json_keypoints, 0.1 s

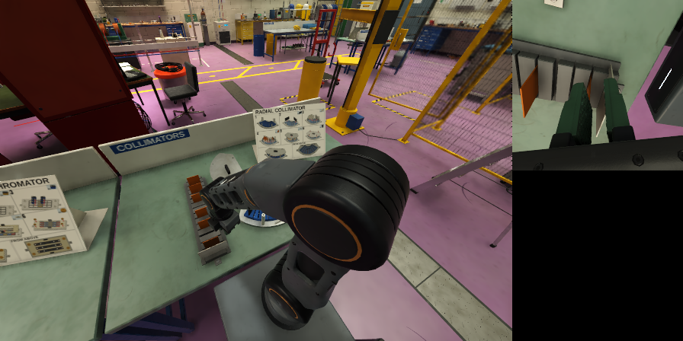R 309 96 120, 0 -1 -100, -92 -39 0, 16. Base. Camera 13 130 675, 63 -32 -71, -45 -89 0
{"arm": {"points": [308.9, 96.5, 239.7, 326.1, 102.6, 119.7, 292.6, 88.5, 119.7]}, "base": [0.0, 0.0, 0.000]}

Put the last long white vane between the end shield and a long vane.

{"arm": {"points": [296.0, 153.5, 239.7, 314.7, 156.4, 119.8, 278.9, 150.2, 119.5]}, "base": [-0.1, 0.0, 0.000]}
